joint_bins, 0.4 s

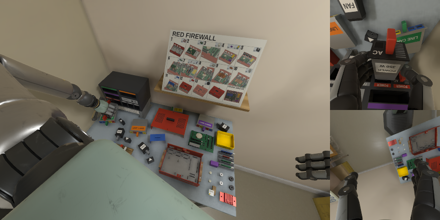R joints 153 53 -126 131 -81 37 70, 384 -270 1329, 0 0 -100, 0 100 0, 126, tips 0 -75 145, 23 74 147, 0 74 147, -23 74 147. L joints 3 108 -62 101 -6 0 23, 350 666 1002, 40 11 -91, -28 96 -1, 49, tips 0 38 145, 23 -29 147, 0 -29 147, -23 -29 147. Torso joints 930. Base. Camera 119 46 1652, 53 36 -77, 56 -83 0

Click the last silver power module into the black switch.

128 128 128 128 128 128 128 255 128 128 128 128 128 128 128 128 128 128 128 128 129 124 136 123 120 129 127 69 128 128 128 128 128 128 128 128 128 128 128 128 128 128 128 128
